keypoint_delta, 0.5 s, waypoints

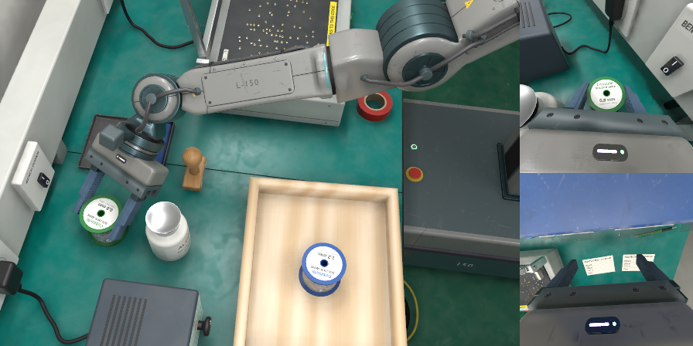R -36 628 1096, 0 100 0, 13 0 99, 110. L -224 763 351, -47 60 -64, -81 0 59, 63. Camera 808, 2 87 49, 100 -3 0

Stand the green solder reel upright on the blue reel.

R500500500499501500499501500 L501458497508500495492499507
